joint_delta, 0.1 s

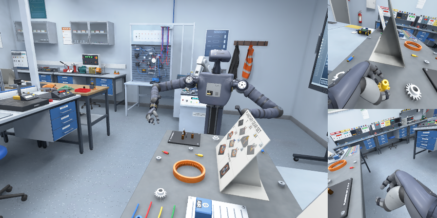R joints 31 74 -46 105 54 -22 85, 583 -331 55, 36 68 -64, 89 -46 0, 12, tips 15 28 124, 15 66 126, 6 44 74, -10 41 66, -21 39 59. L joints 22 59 -39 123 19 -54 110, 541 218 36, 40 -59 -70, -83 -56 0, 21, tips 15 -22 124, 15 -72 125, 7 -44 74, -10 -40 66, -21 -39 59. Torso joints 659. Base. Camera 1823 246 562, -89 -37 -28, -39 92 3

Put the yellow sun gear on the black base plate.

R500500500500500500500499t500500500i500500500m500499499l500500500 L504496498499499493496501t500500500i500500500m500500500r500500500l500500499 B500500500
